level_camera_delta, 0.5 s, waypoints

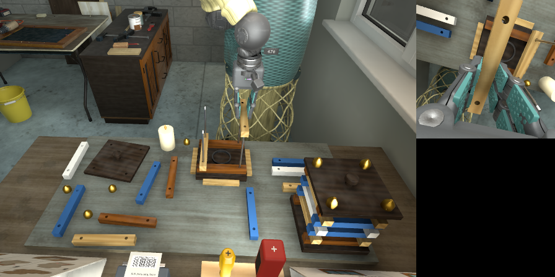R 109 453 638, 0 100 0, -100 0 5, 21. Base. Camera 1514, 0 67 74, 100 0 0

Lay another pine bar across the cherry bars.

R501582500500500500479 B500500500
